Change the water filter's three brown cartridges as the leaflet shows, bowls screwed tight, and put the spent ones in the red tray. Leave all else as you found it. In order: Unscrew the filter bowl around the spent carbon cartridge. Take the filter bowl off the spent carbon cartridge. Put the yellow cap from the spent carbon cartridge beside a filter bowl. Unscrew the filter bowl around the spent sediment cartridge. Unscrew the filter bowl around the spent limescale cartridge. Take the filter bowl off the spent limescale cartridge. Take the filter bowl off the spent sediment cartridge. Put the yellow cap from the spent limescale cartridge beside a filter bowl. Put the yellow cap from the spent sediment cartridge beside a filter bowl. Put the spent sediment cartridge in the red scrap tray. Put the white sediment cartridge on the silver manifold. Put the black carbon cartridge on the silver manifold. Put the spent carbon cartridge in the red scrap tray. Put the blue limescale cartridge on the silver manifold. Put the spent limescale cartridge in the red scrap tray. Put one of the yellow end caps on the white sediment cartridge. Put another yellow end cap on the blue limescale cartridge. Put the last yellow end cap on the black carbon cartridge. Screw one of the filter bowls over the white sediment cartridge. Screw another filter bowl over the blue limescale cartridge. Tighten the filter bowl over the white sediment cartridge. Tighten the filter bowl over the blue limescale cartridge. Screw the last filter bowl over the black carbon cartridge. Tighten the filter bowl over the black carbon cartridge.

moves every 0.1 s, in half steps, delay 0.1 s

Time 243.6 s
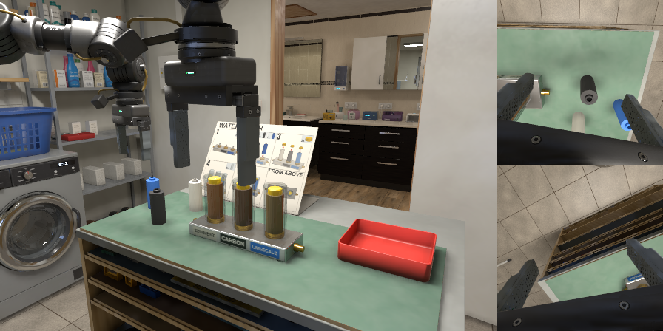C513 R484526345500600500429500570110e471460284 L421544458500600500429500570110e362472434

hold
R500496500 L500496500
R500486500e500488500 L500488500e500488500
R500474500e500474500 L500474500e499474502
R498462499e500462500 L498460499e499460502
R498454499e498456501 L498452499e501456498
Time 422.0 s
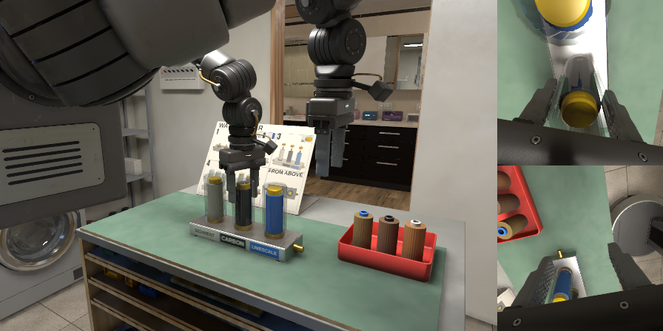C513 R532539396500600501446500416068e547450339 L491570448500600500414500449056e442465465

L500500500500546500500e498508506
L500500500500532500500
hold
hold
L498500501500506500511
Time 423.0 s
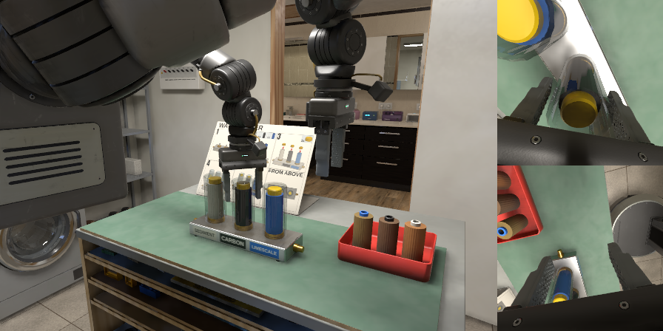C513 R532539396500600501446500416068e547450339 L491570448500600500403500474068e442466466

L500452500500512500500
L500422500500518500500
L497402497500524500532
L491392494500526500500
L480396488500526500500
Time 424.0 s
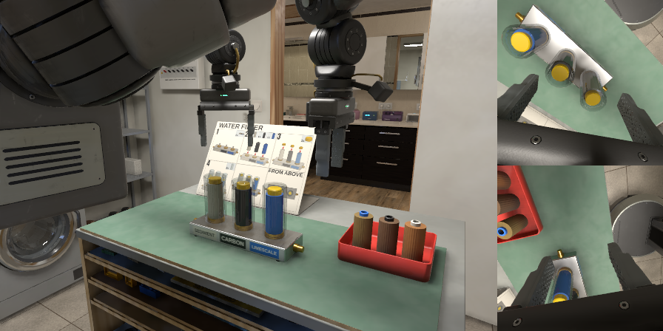C513 R532539396500600501446500416068e547450339 L479534441500600500401500511100e426436464

hold
L500502500499500502500
hold
hold
hold
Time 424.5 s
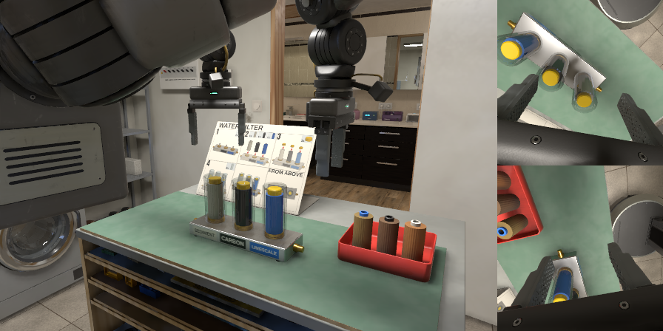C513 R532539396500600501446500416068e547450339 L477534440500600500401500513100e425436464

hold
hold
hold
hold
hold
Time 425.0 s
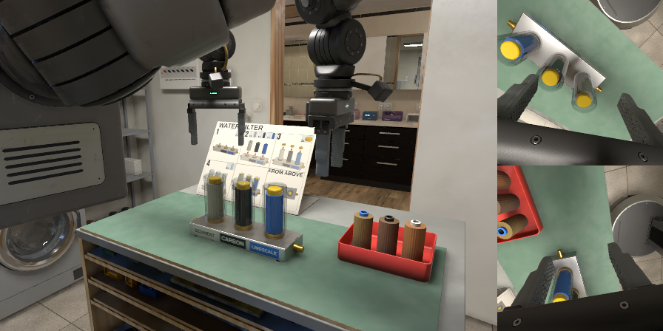C513 R532539396500600501446500416068e547450339 L477534440500600500401500513100e426436464

hold
hold
hold
hold
hold
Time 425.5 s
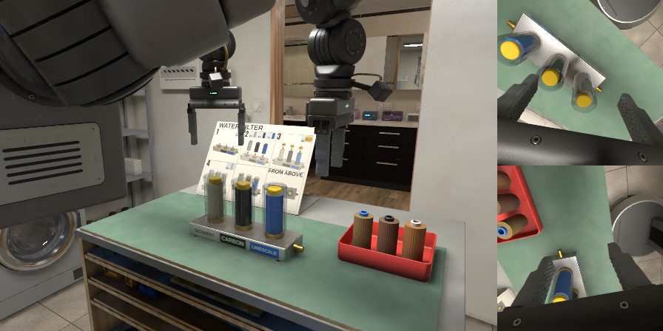C513 R532539396500600501446500416068e547450339 L477534440500600500401500513100e426436464

done
